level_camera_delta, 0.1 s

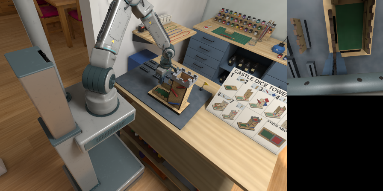R 181 673 814, 0 100 0, -66 0 -75, 5. Base. Camera 754, 6 71 70, 100 -9 0

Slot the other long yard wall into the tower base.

R505504489500500500495 B500500500
